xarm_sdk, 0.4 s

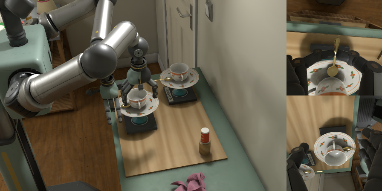R 468 -105 248, -5 6 -100, -100 1 5, 104, tips 0 -61 145, 23 60 147, 0 60 147, -23 60 146. L 353 16 120, 0 7 -100, -2 100 7, 1, tips 0 12 129, 23 -92 137, 0 -7 130, -23 -92 137. Base. Camera 350 -1281 1153, 9 79 -61, 98 -17 -8
right.set_servo_cartesian([468.2, -105.0, 248.4, 177.1, 3.5, -90.7])
right.set_gripper_position(701)
right.move_thumb(0.0, -61.3, 144.9)
right.move_index(23.0, 60.1, 146.9)
right.move_middle(0.0, 60.4, 146.7)
right.move_ring(-23.0, 60.1, 146.4)
left.set_servo_cartesian([352.6, 15.7, 119.9, 175.9, 0.2, -178.6])
left.set_gripper_position(9)
left.move_thumb(0.0, 12.2, 128.9)
left.move_index(23.0, -92.4, 136.8)
left.move_middle(0.0, -6.9, 130.1)
left.move_ring(-23.0, -92.4, 136.8)
base.move(0.0, 0.0, 0.0)

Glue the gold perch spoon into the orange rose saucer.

right.set_servo_cartesian([468.3, -105.0, 248.3, 177.1, 3.4, -90.7])
right.set_gripper_position(704)
right.move_thumb(0.0, -62.2, 145.3)
right.move_index(23.0, 59.7, 146.8)
right.move_middle(0.0, 61.2, 146.5)
right.move_ring(-23.0, 60.2, 146.6)
left.set_servo_cartesian([352.5, 15.8, 119.4, 175.9, 0.1, -178.6])
left.set_gripper_position(29)
left.move_thumb(0.0, 13.2, 128.9)
left.move_index(23.0, -92.5, 136.7)
left.move_middle(0.0, -8.9, 130.2)
left.move_ring(-23.0, -92.5, 136.7)
base.move(0.0, -0.2, 0.0)
